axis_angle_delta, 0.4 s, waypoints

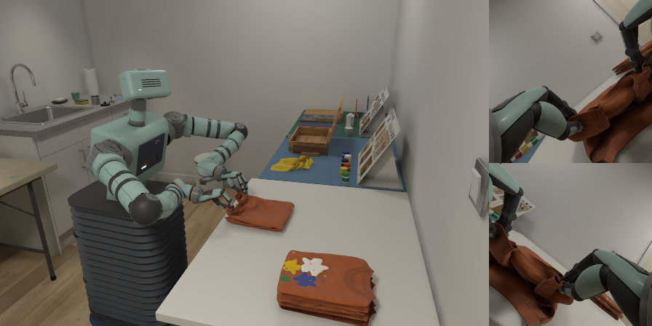R 492 -67 62, 65 19 -73, 75 0 67, 0, tips 13 30 105, 18 41 105, 4 39 105. L 496 75 62, 65 -19 -73, -75 1 -67, 0, tips 14 -28 105, 18 -41 105, 3 -38 105. Base. Camera 957 -1186 690, -32 88 -35, 94 33 -3

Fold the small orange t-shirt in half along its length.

right position: -0.6 -0.3 -1.8; rotation: 0.05 -1.00 0.00 7.5; gripper: 0.0; thumb: 0.3 3.1 -1.5; index: -0.3 -2.0 -1.1; middle: 0.0 -1.0 -0.6
left position: -0.6 0.1 -1.8; rotation: -0.01 -1.00 0.06 7.7; thumb: 0.3 -3.0 -1.4; index: -0.3 2.1 -1.1; middle: 0.2 1.0 -0.6
base: 0.0 0.0 0.0
